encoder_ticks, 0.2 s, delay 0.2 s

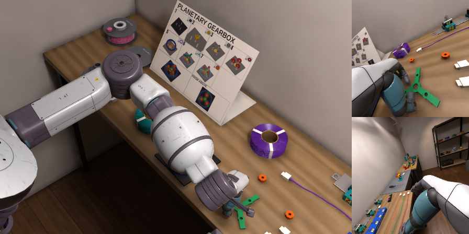R joints 20 104 35 138 -127 90 -27, 646 -413 274, 77 14 -62, 16 -99 -2, 119, tips 21 -14 152, 30 130 154, 6 130 155. L joints 134 18 -102 101 64 -100 122, 765 -40 12, 3 2 -100, -77 -64 -3, 14, tips 24 -34 133, 26 -83 135, 8 -54 93. Torso joints 290. Base. Camera 318 -625 1143, 27 63 -72, 92 -39 0
2276,3230,2442,3621,604,3071,1741,119,21,-14,152,30,130,154,6,130,155,3577,2249,883,3196,2771,912,3433,14,24,-34,133,26,-83,135,8,-54,93,290,0,0,2048

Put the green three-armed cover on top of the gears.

2276,3229,2442,3621,604,3070,1740,119,21,-14,152,30,130,154,6,130,155,3572,2250,881,3201,2766,913,3437,14,24,-34,133,26,-83,136,8,-54,92,290,0,0,2048
